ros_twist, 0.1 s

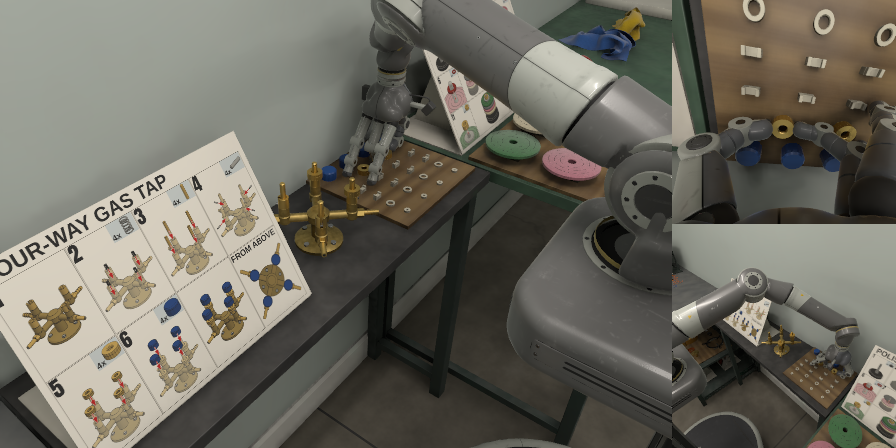R 651 -330 14, 0 4 -100, -9 100 4, 24, tips 0 -26 157, 30 112 166, 0 21 160, -30 112 167. Base. Camera 9 666 727, 49 -62 -61, -79 -62 0

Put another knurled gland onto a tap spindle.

twist: {linear: {x: 0.003, y: 0.002, z: 0.013}, angular: {x: 0.00, y: 0.00, z: 0.00}}
gripper: {position: 0.009}
thumb: {thumb_x: 0.000, thumb_y: 0.000, thumb_z: 0.000}
index: {index_x: 0.000, index_y: 0.000, index_z: 0.000}
middle: {middle_x: 0.000, middle_y: 0.000, middle_z: 0.000}
ring: {ring_x: 0.000, ring_y: 0.000, ring_z: 0.000}
cmd_vel: {linear: {x: 0.000, y: 0.000}, angular: {z: 0.00}}
